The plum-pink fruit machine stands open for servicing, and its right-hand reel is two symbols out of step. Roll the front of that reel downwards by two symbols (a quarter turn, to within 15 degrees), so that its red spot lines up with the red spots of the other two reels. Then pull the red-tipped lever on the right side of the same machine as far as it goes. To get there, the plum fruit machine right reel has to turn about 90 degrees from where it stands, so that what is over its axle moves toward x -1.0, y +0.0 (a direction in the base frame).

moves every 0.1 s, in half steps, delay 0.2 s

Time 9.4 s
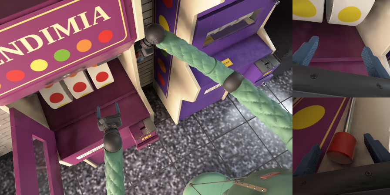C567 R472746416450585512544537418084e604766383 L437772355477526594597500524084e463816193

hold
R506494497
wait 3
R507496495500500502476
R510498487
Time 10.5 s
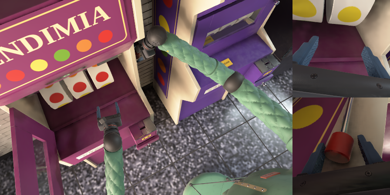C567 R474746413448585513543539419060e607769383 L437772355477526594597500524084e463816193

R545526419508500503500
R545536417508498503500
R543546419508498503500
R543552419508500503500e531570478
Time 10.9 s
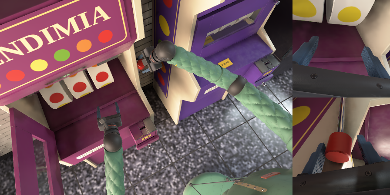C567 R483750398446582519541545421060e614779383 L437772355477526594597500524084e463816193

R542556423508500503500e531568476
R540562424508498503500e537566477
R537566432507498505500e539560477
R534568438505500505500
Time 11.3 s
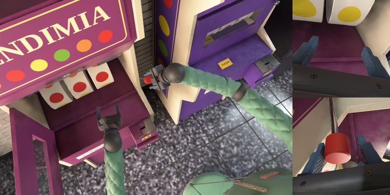C567 R492761381443579524540552424060e622794379 L437772355477526594597500524084e463816193

R529564447506500503500
R524560457504500501500 L502496500
R516550468502500500500
R513542475502498500500
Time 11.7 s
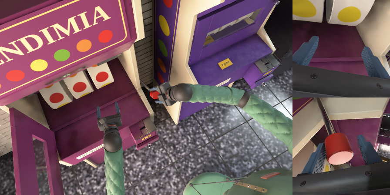C567 R499775368440575529538558428061e632806375 L437772355477526594597500524084e463816193

R510534481502498500500
R510526485 L504496499
R508524487500500500500
R507520489
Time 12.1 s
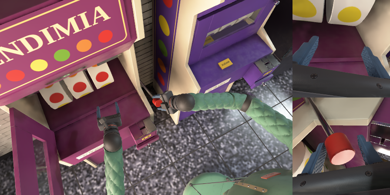C567 R501784363439573531537560430061e637812372 L437772355477526594597500524084e462816193

hold
hold
R499488504497500496522
R494466515495500495500e474472517
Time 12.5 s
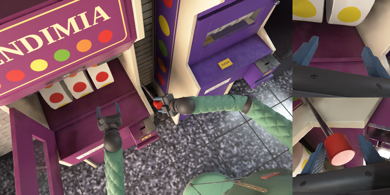C567 R502787361438572532536562430062e639814370 L437772355477526594597500524084e462816193

R486440530491500495500
R478428544489500495500
R473420553491498495500
R473422555491498495500
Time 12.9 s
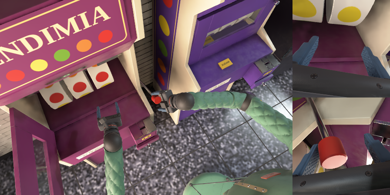C567 R500780365440574530538559428085e635809373 L437772355477526594597500524084e462817193

R470424559491500495500
R470426565491500495500
R467432570490500497500
R462440574492500497500
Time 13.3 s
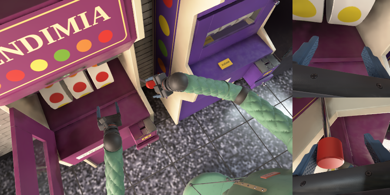C567 R493765378443579524540552425084e624797378 L437772355477526594597500524084e462817193

R462448578492500497500
R462452578492500497500
R464462574494500497500
R467468566494500497500
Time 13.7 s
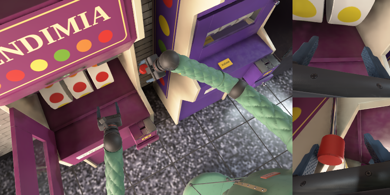C567 R484753395446582518542545421084e615783382 L437772355476526594597500524084e462817193

R475476555
R482482544498500500500
R490482529498502500500
R500476516498502500500
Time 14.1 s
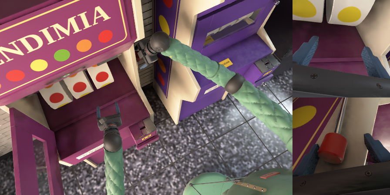C567 R476747410449585514544540419084e608771383 L437772355477526594597500524084e462817193

R515462506
R529450496
R542440487
R553434481
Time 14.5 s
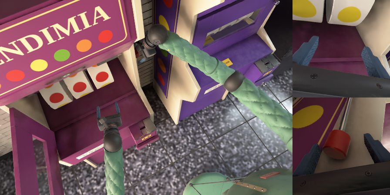C567 R476743414449585513543538418084e606766384 L437772355477526594597500524084e462817193

R565436466
R573448453
R562466454
R547480464e521502509
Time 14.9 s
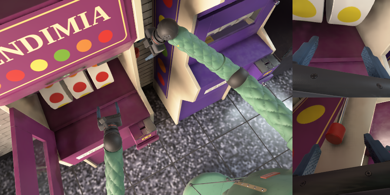C567 R487730409449585513543538418084e611763388 L437772355477526594597500524084e462817193

R527492479e513500506
Re500498500
hold
hold
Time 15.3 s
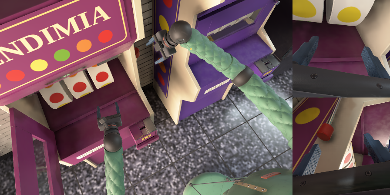C567 R497725402449585513543539418084e617764390 L437772355477526594597500524084e462816193

hold
hold
hold
R504496499
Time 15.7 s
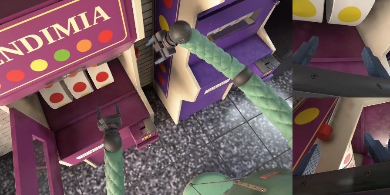C567 R496725402449585513543538418084e617764390 L437772355477526594597500524084e463816193

hold
hold
hold
R504496499
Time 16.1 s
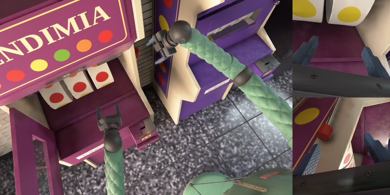C567 R497725402449585513543538418084e617764390 L437772355477526594597500524084e463816193

hold
hold
hold
hold
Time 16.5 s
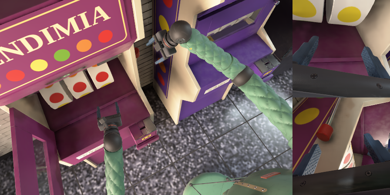C567 R496725402449585513543538418084e617764390 L437772355477526594597500524084e463816193

done
